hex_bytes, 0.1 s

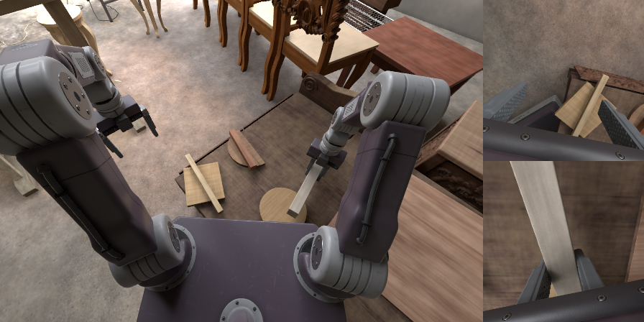R 271 697 359, -8 99 -13, 84 0 -55, 35. L -326 526 383, 0 100 0, 74 0 67, 110. Camera 1165, 0 86 51, 100 0 0

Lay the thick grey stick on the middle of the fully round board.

6F279B82E7E4802761FF9800800800800800800000
